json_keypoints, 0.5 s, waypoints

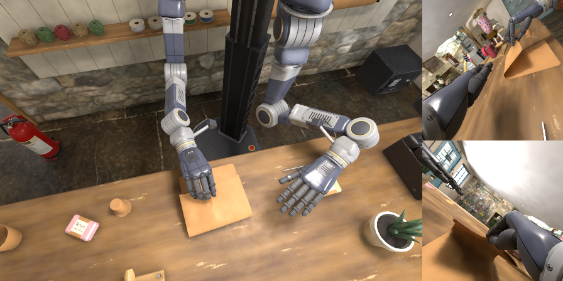R 524 215 1000, 40 58 -71, 38 60 71, 0, tips 13 43 125, 23 50 126, 3 51 125, -12 47 122, -28 49 109. L 378 420 979, 35 -11 -93, -89 27 -37, 29, tips 55 -104 74, 27 -144 96, 4 -153 102, -17 -145 98, -39 -120 88. Camera 660 306 1608, -41 -26 -87, -53 85 0
{"right": {"points": [475.5, 145.0, 1085.3, 519.9, 208.9, 993.4, 527.4, 220.9, 1007.5], "thumb": [12.8, 42.9, 124.6], "index": [22.7, 50.2, 125.7], "middle": [3.4, 50.9, 124.5], "ring": [-12.3, 46.8, 121.8], "little": [-27.9, 48.6, 109.4]}, "left": {"points": [336.4, 433.3, 1090.4, 356.5, 426.4, 969.8, 400.5, 413.0, 988.0], "thumb": [55.5, -104.0, 74.4], "index": [26.6, -143.6, 96.4], "middle": [4.0, -153.4, 101.8], "ring": [-17.5, -144.8, 97.7], "little": [-39.1, -120.4, 88.4]}}

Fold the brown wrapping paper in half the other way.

{"right": {"points": [470.8, 139.5, 1075.4, 516.4, 204.2, 984.6, 523.8, 216.0, 999.0], "thumb": [18.2, 69.3, 112.6], "index": [19.0, 33.1, 117.7], "middle": [4.4, 45.0, 122.2], "little": [-27.9, 48.5, 109.4]}, "left": {"points": [336.3, 433.5, 1090.4, 356.8, 426.5, 969.9, 400.2, 413.3, 987.9], "thumb": [55.2, -103.9, 74.3], "index": [26.6, -143.4, 96.6], "middle": [4.8, -152.7, 102.2], "ring": [-17.5, -144.7, 97.8], "little": [-40.4, -122.5, 85.4]}}
